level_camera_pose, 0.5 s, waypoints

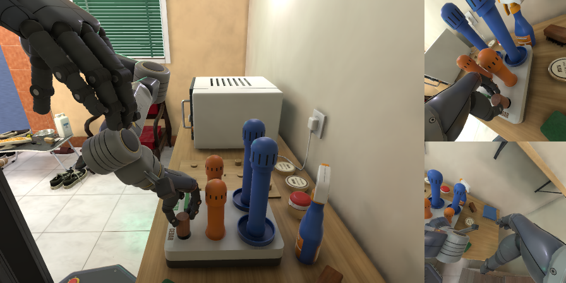R -146 76 249, 0 100 0, 97 0 -25, 96, tips 15 -12 123, 21 106 124, 4 106 125, -13 107 122, -28 104 102. L -67 373 394, 0 100 0, -72 0 -70, 24, tips 15 -27 124, 24 -65 126, 6 -66 125, -10 -42 56, -22 -42 51. Base. Camera 488, 0 43 90, 100 0 0
R464519312500600500597500475096t500500500i500500500m500500500r500500500l500500500 L483593348500600500428500430024t500500500i500500500m500500500r500500500l500500500 B500500500

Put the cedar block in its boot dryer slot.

L483595348503600499428502430009t502477493i498513496m500512496r499500501l501501501
